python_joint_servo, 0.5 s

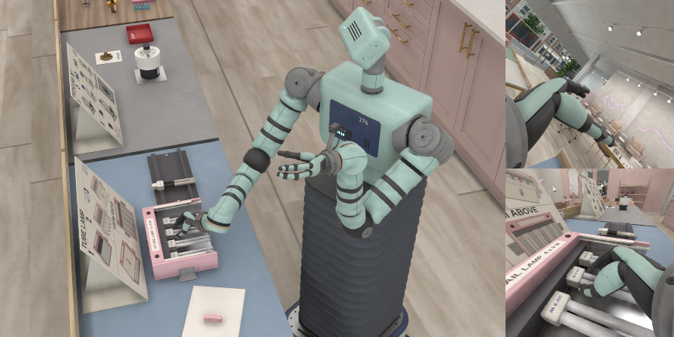R joints 33 14 -21 68 104 126 -71, 532 -339 33, 58 -39 -72, -54 -84 2, 11, tips 10 23 104, 13 55 105, 6 37 54. L joints 52 -5 8 125 22 -80 102, 520 115 568, 66 -74 13, -70 -67 -24, 81, tips 13 10 103, 18 -89 104, 3 -89 105. Torso joints 341. Base. Camera 1398 911 1514, -54 -55 -63, -70 71 -2
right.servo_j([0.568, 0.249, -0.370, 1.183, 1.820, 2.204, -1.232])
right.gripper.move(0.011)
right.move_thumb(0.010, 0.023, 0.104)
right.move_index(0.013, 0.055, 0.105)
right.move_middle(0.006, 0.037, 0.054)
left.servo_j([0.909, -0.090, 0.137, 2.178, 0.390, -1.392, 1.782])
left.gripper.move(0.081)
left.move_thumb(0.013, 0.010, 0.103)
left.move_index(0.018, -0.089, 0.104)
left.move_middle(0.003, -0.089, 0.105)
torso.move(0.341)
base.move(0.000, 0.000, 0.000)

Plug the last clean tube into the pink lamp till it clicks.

right.servo_j([0.599, 0.246, -0.356, 1.109, 1.868, 2.129, -1.179])
right.gripper.move(0.000)
right.move_thumb(0.015, 0.039, 0.099)
right.move_index(0.016, 0.037, 0.099)
right.move_middle(0.006, 0.038, 0.053)
left.servo_j([0.910, -0.088, 0.134, 2.163, 0.383, -1.378, 1.779])
